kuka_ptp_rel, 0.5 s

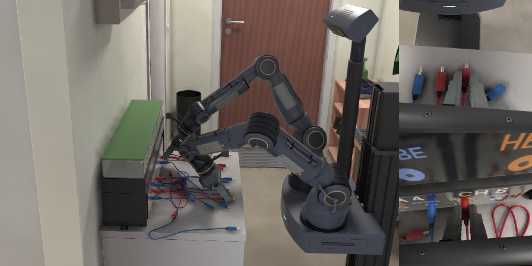R joints -14 35 -9 91 -41 25 36, 631 -179 46, 58 -1 -81, -2 -100 0, 11. L joints 2 47 25 85 -21 93 -146, 394 109 16, -58 2 -81, 3 100 0, 11. Torso joints 347. Base. Camera 471 1699 858, 1 -93 -36, -100 -2 1

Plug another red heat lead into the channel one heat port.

R: PTP_REL {A1 0.24, A2 -0.80, A3 0.64, A4 0.39, A5 0.29, A6 0.36, A7 -1.06}
R: GRIP(24.5)
L: PTP_REL {A1 0.04, A2 -0.57, A3 0.14, A4 -0.10, A5 0.31, A6 0.49, A7 0.08}
L: GRIP(0.0)
SET_base({forward -0.3, left 0.0, turn_left -0.04})
